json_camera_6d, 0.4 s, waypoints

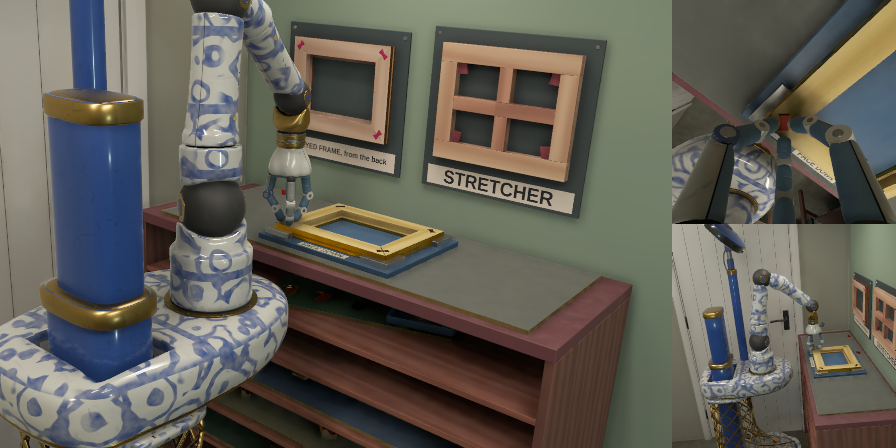R -100 -17 1570, -5 95 30, 92 16 -35, 18, tips 0 -17 146, 15 8 146, -15 9 147. Base. Camera 519, 6 -95 -30
{"arm": {"position": [-0.100, -0.017, 1.570], "rotation": [0.385, -0.261, 0.885, 0.921, 0.162, -0.353], "gripper": 0.018, "thumb": [0.000, -0.017, 0.146], "index": [0.015, 0.008, 0.146], "middle": [-0.015, 0.009, 0.147]}, "base": [0.000, 0.000, 0.000]}

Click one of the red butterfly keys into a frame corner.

{"arm": {"position": [-0.100, -0.023, 1.575], "rotation": [0.385, -0.261, 0.885, 0.922, 0.162, -0.353], "gripper": 0.004, "thumb": [0.000, -0.010, 0.146], "index": [0.008, 0.005, 0.146], "middle": [-0.008, 0.004, 0.147]}, "base": [0.000, 0.000, 0.000]}
